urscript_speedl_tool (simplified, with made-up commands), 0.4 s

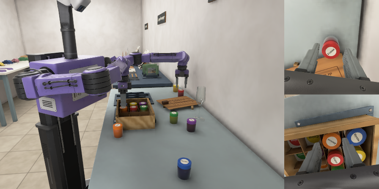R -107 352 969, 0 100 0, -10 0 100, 45. L 285 359 1334, 0 100 0, 99 0 -16, 51. Base. Camera 434, 0 30 95, 100 1 0

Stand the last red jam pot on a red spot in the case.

right: speedl(in_tool([-0.043, -0.110, -0.022, 0.00, -0.01, 0.18]), a=5)
right: rq_move(116)
left: speedl(in_tool([0.000, 0.000, 0.050, 0.00, 0.00, 0.00]), a=5)
left: rq_move(115)
set_base([0.000, 0.000, 0.000])
